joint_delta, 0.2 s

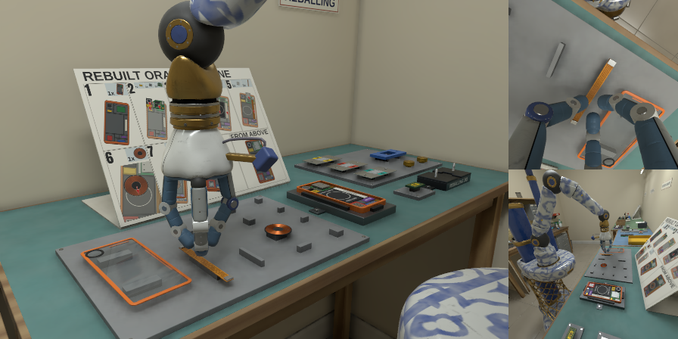R joints -26 27 18 108 -11 48 -53, 391 288 45, 0 -1 -100, -23 97 -1, 14, tips 0 -16 147, 13 7 147, -13 7 146. Torso joints 432. Camera -64 429 265, 87 -42 -26, -43 -90 0

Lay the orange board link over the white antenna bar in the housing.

R497503499502497493503501t500500500i500500500m500500501
